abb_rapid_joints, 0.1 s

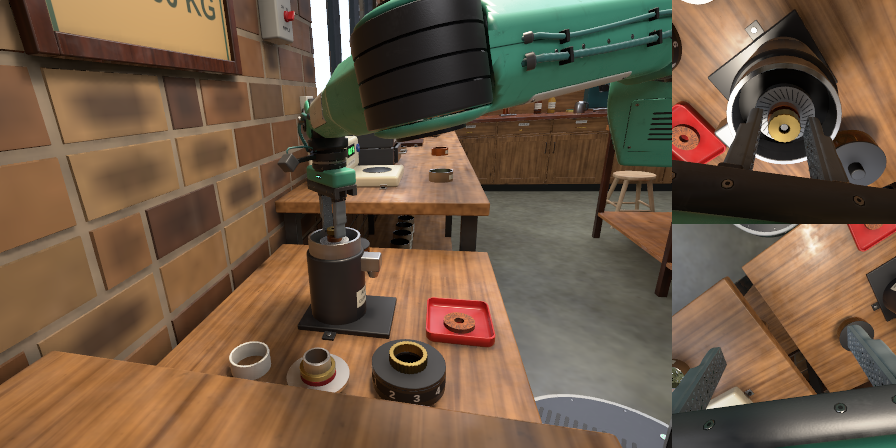R joints 107 17 -79 110 111 -99 96, 424 20 467, 0 0 -100, 0 100 0, 110. L joints 76 65 -86 106 82 -83 -71, 547 375 195, 0 0 -100, 92 -38 1, 38. Torso joints 696. Camera 119 901 429, 59 -74 -32, -79 -61 -6
T_ROB_R: MoveAbsJ [107.3,16.9,-79.4,109.9,111.0,-98.5,96.2], vmax, fine, tool0;
T_ROB_R: g_MoveTo 110.0;
T_ROB_L: MoveAbsJ [75.9,64.6,-85.8,106.0,81.6,-83.0,-70.7], vmax, fine, tool0;
T_ROB_L: g_MoveTo 37.5;
Set_torso [696.0];

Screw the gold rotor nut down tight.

T_ROB_L: MoveAbsJ [74.4,64.6,-83.9,105.9,81.1,-83.7,-42.5], vmax, fine, tool0;
